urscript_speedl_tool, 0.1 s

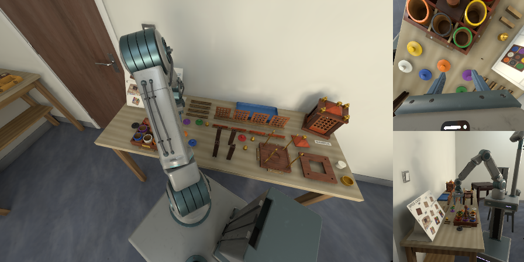R -111 627 601, 0 100 1, -34 -1 94, 63. Base. Head -55 52. Camera 743, 0 79 62, 100 0 0

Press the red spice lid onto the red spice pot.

speedl(in_tool([-0.222, -0.038, -0.001, -0.01, 0.01, 0.54]), a=5)
rq_move(172)
set_base([0.000, 0.000, 0.00])
set_head([0.00, 0.00])
